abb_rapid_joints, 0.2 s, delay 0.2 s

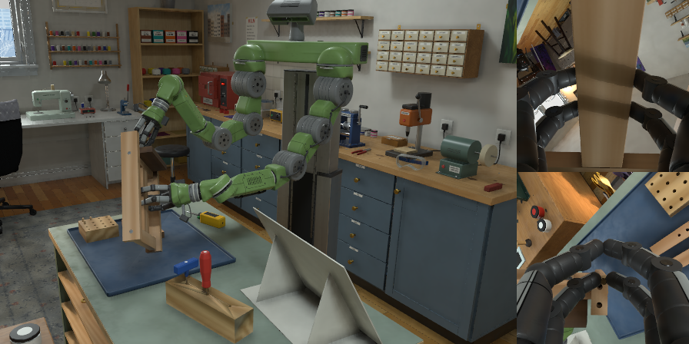R joints 12 2 61 81 135 134 -86, 612 -289 371, 61 -5 -79, -71 -48 -52, 0, tips 19 -6 146, 18 7 146, -18 10 147, -18 -9 147. L joints -11 35 3 55 -120 50 -34, 757 -105 243, 59 -79 -16, 71 42 56, 42, tips 18 31 144, 18 -28 144, -18 -28 144, -18 31 145. Torso joints 792. Base. Camera 1688 1002 747, -78 -56 -28, -58 81 2
T_ROB_R: MoveAbsJ [11.8,1.6,61.2,81.1,134.8,134.1,-86.4], vmax, fine, tool0;
T_ROB_R: g_MoveTo 0.0;
T_ROB_R: Set_thumb [18.5,-5.7,146.3];
T_ROB_R: Set_index [18.4,7.3,146.3];
T_ROB_R: Set_middle [-18.4,10.2,146.8];
T_ROB_R: Set_ring [-18.4,-9.5,146.8];
T_ROB_L: MoveAbsJ [-11.2,34.8,2.5,55.4,-119.8,50.5,-33.9], vmax, fine, tool0;
T_ROB_L: g_MoveTo 42.3;
T_ROB_L: Set_thumb [18.2,30.7,143.5];
T_ROB_L: Set_index [18.4,-27.7,143.9];
T_ROB_L: Set_middle [-18.4,-27.7,144.0];
T_ROB_L: Set_ring [-18.4,30.7,144.9];
Set_torso [792.5];
Set_base [0.0,0.0,0.0];

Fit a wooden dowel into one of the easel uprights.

T_ROB_R: MoveAbsJ [10.8,0.3,62.5,82.8,134.5,136.3,-84.6], vmax, fine, tool0;
T_ROB_R: Set_thumb [18.6,-2.8,145.0];
T_ROB_R: Set_index [18.4,3.6,144.2];
T_ROB_R: Set_middle [-18.4,3.8,144.3];
T_ROB_R: Set_ring [-18.4,-3.2,144.3];
T_ROB_L: MoveAbsJ [-11.2,34.5,2.8,55.8,-120.1,50.6,-33.2], vmax, fine, tool0;
T_ROB_L: g_MoveTo 27.6;
T_ROB_L: Set_thumb [18.1,-17.2,118.0];
T_ROB_L: Set_index [20.4,31.4,100.9];
T_ROB_L: Set_middle [-16.4,31.3,100.0];
T_ROB_L: Set_ring [-16.4,-32.3,100.9];
